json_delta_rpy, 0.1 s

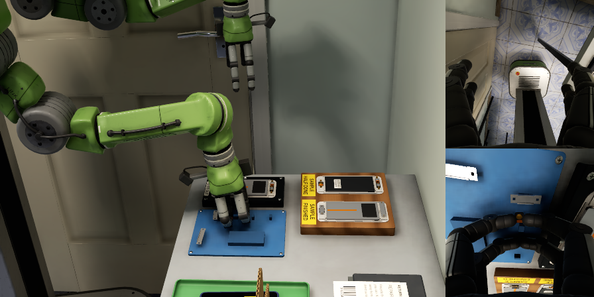R 472 -253 5, 17 -1 -99, 9 100 0, 6, tips 18 -11 130, 18 11 130, -18 7 131, -18 -7 131. L 528 115 168, 0 0 -100, 0 -100 0, 126, tips 18 74 147, 18 -74 147, -18 -74 147, -18 74 147. Camera 406 -1282 780, 4 86 -51, 99 -9 -8

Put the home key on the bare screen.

{"right": {"position": {"x": 0.1, "y": 0.3, "z": 0.6}, "grip": 0.00, "thumb": {"thumb_x": 0.0, "thumb_y": 1.8, "thumb_z": -0.5}, "index": {"index_x": 0.0, "index_y": -1.1, "index_z": -0.5}, "middle": {"middle_x": 0.0, "middle_y": -1.2, "middle_z": 0.0}, "ring": {"ring_x": 0.0, "ring_y": 2.1, "ring_z": 0.0}}}
